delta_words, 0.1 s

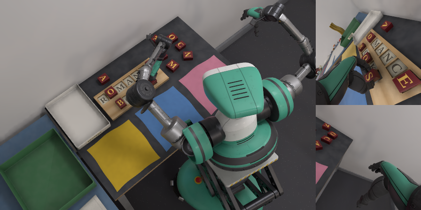R 406 1341 1078, 0 100 0, -47 0 88, 96, tips 15 -12 123, 21 106 124, 4 106 125, -13 107 122, -28 104 102. L -87 1469 864, 11 99 -13, 77 0 64, 27, tips 15 -26 124, 24 -68 125, 7 -68 125, -10 -43 56, -22 -42 51. Base. Camera 1520, -3 90 44, 100 4 0

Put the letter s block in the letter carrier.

R right 0 L left 1 down 2 tipaway 0 close 15t501484496i499509498m499508498r500500500l500500500
